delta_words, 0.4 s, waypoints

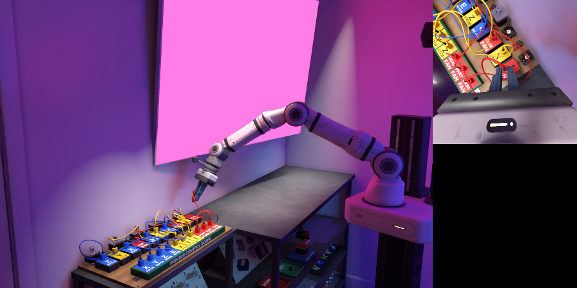R -90 527 1642, -46 85 -26, -47 1 88, 11. Base. Camera 654, 0 18 98, 100 0 0

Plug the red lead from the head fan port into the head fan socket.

R left 23 down 41 away 15 tipaway 0 close 11 B500500500
